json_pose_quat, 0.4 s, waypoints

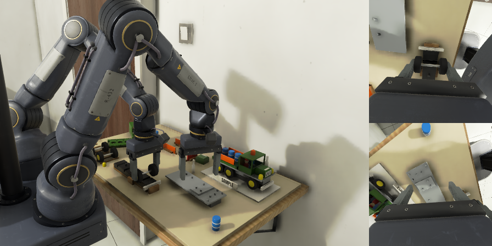R 401 -301 109, 0 1 -100, -91 40 0, 94. L 326 -130 65, 0 0 -100, -100 0 0, 74. Base. Camera -162 -840 531, 64 69 -33, 74 -67 2
{"right": {"position": [0.401, -0.301, 0.109], "rotation": [0.003, -0.546, 0.838, 0.001], "gripper": 0.094}, "left": {"position": [0.326, -0.130, 0.065], "rotation": [0.001, 0.708, -0.706, -0.001], "gripper": 0.074}, "base": [0.000, 0.000, 0.000]}

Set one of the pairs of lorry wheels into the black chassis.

{"left": {"position": [0.326, -0.128, 0.042], "gripper": 0.065}}
